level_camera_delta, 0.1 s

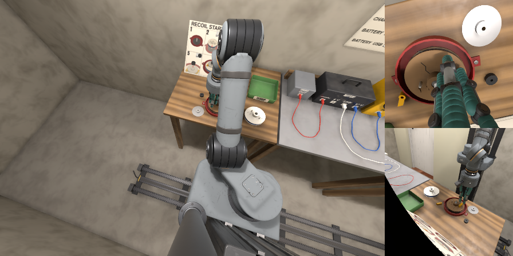R 117 692 488, 0 100 0, -98 0 -22, 20. Base. Camera 1561, 0 90 43, 100 0 0

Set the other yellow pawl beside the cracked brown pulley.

R501509500500499500500 B500500500
